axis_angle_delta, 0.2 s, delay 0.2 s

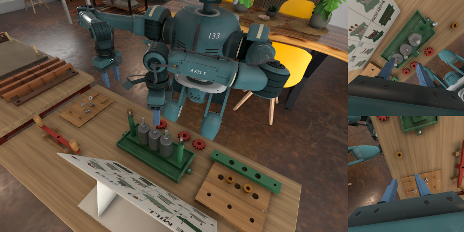R 319 -298 988, 0 1 -100, 99 -16 0, 46. L 447 -21 1021, 0 -1 -100, -94 -35 0, 57. Base. Camera 846 181 1475, -66 -24 -72, -38 92 5

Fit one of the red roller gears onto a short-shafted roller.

right position: 0.0 0.0 0.0
left position: -2.9 4.3 -2.5; rotation: 0.12 0.00 0.99 3.2; gripper: 7.0
base: 0.0 0.0 0.0
